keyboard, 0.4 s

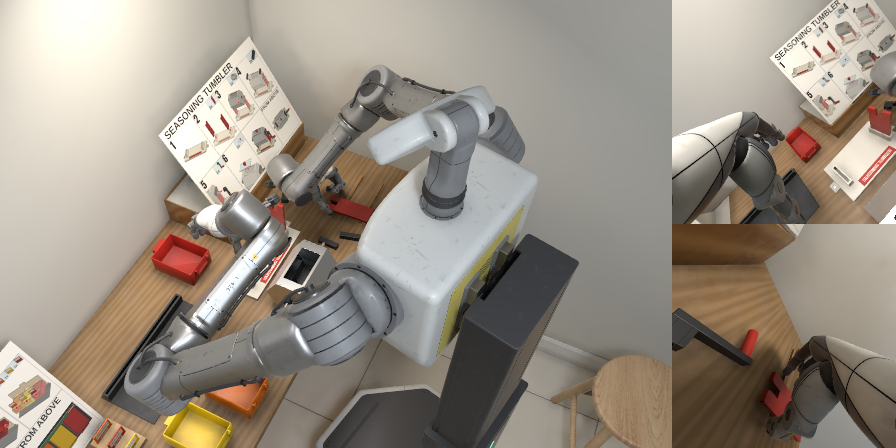R -10 1472 1203, 45 87 -22, 44 0 90, 44, tips 12 9 134, 17 92 136, 7 47 80, -11 43 71. L -255 1216 873, 0 100 0, 78 0 -63, 104, tips 9 10 133, 25 -112 135, 6 -113 135, -11 -113 131. Base. Camera 1499, 0 80 60, 100 0 0

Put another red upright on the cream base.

R> f7
